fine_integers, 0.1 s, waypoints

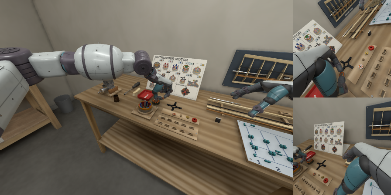R 773 -147 178, -18 65 -74, 97 26 -1, 119, tips 21 -14 152, 30 130 154, 6 130 155. L 756 209 100, 3 -1 -100, -87 50 -3, 6, tips 24 -38 133, 27 -73 136, 9 -55 80. Base. Head 29 32. Camera 253 42 438, 74 40 -54, 48 -88 0
77336,-14663,17775,-15197,-19653,-5812,11900,2132,-1362,15190,2993,12963,15359,577,13029,15450,75566,20852,9972,-15665,26995,-301,605,2402,-3792,13321,2692,-7345,13582,886,-5529,7996,0,0,0,4975,5668

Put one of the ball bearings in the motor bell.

77307,-14641,17716,-15326,-19725,-5786,11900,2125,-1353,15192,2996,12955,15362,572,13023,15453,72572,28462,10549,-15804,26960,-280,0,2523,-4497,13141,2785,-6640,13281,887,-5530,7986,-19,43,-2,4815,5672
